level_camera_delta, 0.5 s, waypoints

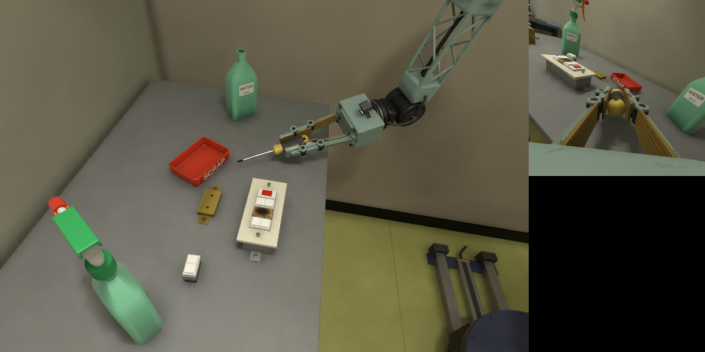R 101 563 637, -93 22 -28, -32 -19 93, 31. Base. Camera 631, 4 74 67, 100 -5 0

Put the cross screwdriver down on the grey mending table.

R505547496474514511469 B500500500
